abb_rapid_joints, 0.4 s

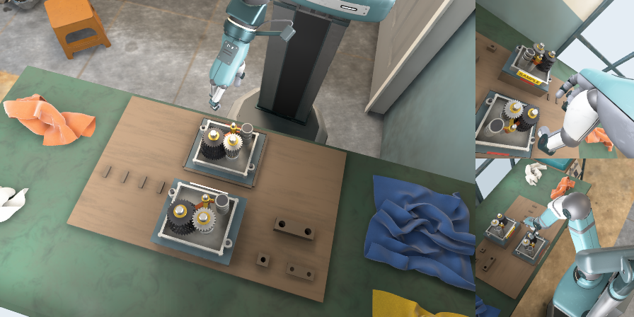R joints 13 16 139 -12 0, 479 -83 266, 0 0 -100, 97 -23 0, 40, tips 15 10 115, 16 85 117, 7 44 74. Torso joints 781. Base. Camera 864 81 858, -38 -13 -92, -38 93 3
MoveAbsJ [13.3,16.2,139.0,-12.3,0.2], vmax, fine, tool0;
g_MoveTo 39.6;
Set_thumb [15.0,9.6,115.3];
Set_index [15.5,84.8,116.7];
Set_middle [6.6,43.5,74.0];
Set_torso [781.2];
Set_base [0.0,0.0,0.0];

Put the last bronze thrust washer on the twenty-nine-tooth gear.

Stop;
